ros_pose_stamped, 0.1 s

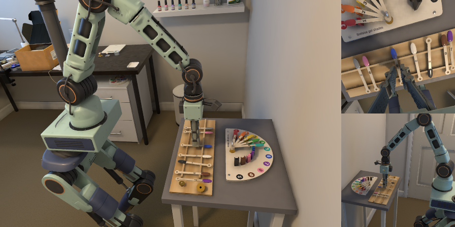R 457 -11 46, 0 0 -100, 0 -100 0, 14. Base. Camera 549 -745 648, -20 82 -54, 98 17 -10
pose: {position: {x: 0.4570, y: -0.0105, z: 0.0462}, orientation: {x: 1.000, y: 0.002, z: 0.000, w: 0.001}}
gripper: {position: 0.0139}
base: {forward: 0.0000, left: 0.0000, turn_left: 0.000}

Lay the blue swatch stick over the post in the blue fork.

pose: {position: {x: 0.4575, y: -0.0096, z: 0.0383}, orientation: {x: 1.000, y: 0.002, z: 0.000, w: 0.001}}
base: {forward: -0.0001, left: 0.0000, turn_left: 0.000}
